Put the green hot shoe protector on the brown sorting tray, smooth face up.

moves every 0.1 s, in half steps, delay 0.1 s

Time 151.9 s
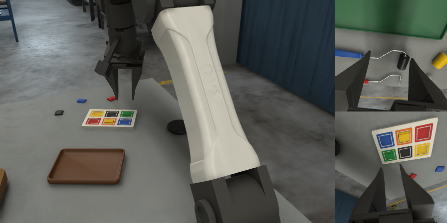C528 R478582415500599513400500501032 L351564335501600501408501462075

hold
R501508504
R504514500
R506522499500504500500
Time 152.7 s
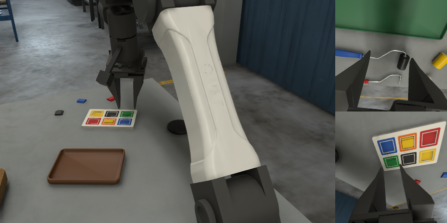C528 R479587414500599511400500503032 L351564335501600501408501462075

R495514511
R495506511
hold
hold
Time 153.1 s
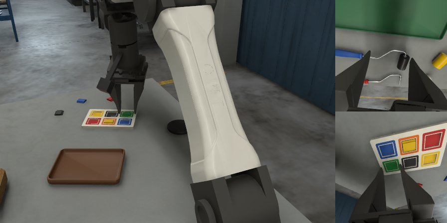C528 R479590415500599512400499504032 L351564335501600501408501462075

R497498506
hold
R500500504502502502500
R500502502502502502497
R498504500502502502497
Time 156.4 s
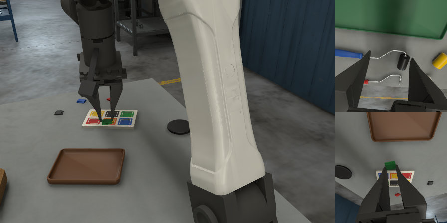C528 R472579383497599511402499479018 L351564335501600501408501462075

R472538416505484505497
R478540449505488505497
R480530479507494505497
R484518500507498507497
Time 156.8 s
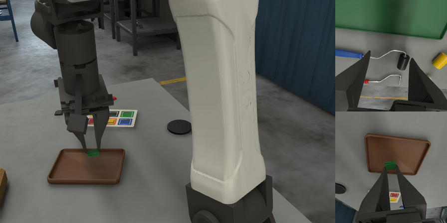C528 R469584367496599510406500467018 L351564335501600501408501462075

hold
R491502509505502505500
R493500507504502502497
R496504503502502502497
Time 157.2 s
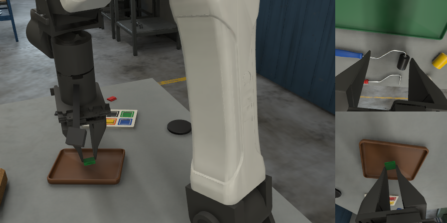C528 R468586366494599511406499465018 L351564335501600501408501462075

R498512504502502500497
R498520502502502500497
R498526502500502500497
R496524503502502500497
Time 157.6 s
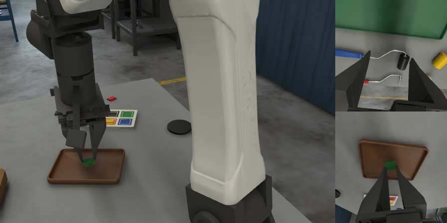C528 R467588366494599512406499465018 L351564335501600501408501462075

R495520507502502502497
R493514507502502502497
R495510507502502502497
R495506505502502502497
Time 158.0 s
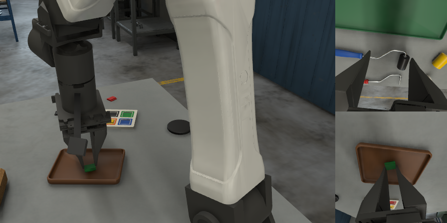C528 R467590366494599511406499465018 L351564335501600501408501462075

R496504503502502500497
hold
R500500500500500500500
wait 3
R500500500500500500497
R500500500500500500514
hold
hold
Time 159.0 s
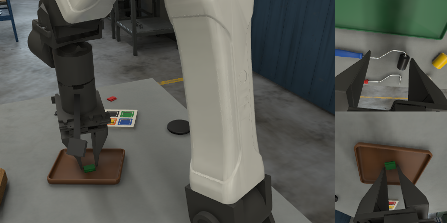C528 R467591366494599511406499465032 L351564335501600501408501462075

hold
R500494500
R498480502502502500500
R496454501
R498418502
R502398500
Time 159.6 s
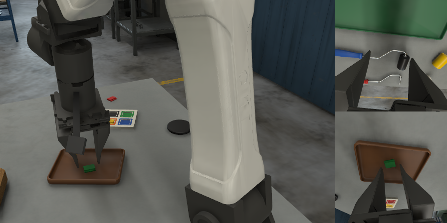C528 R466589367493599512406498465032 L351564335501600501408501462075

R509396495
R516416486
R520448482
hold
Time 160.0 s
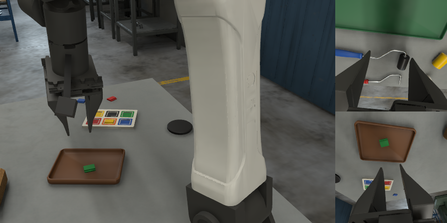C528 R464574369490598516406496465032 L351564335501600501408501462075

hold
hold
R505496495
hold
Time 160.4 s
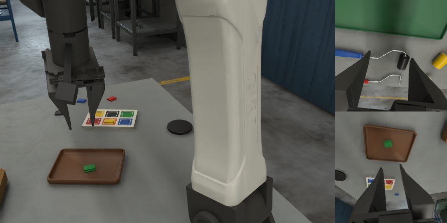C528 R466571367493599512406498465032 L351564335501600501408501462075

hold
hold
hold
hold
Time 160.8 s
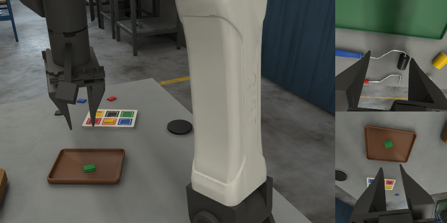C528 R466571367494599512406498465032 L351564335501600501408501462075

hold
hold
hold
hold
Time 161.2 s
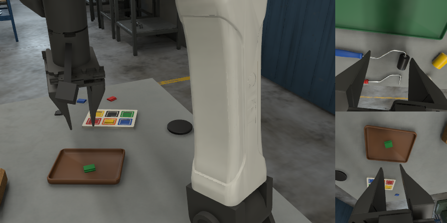C528 R466571367494599512406498465032 L351564335501600501408501462075

done
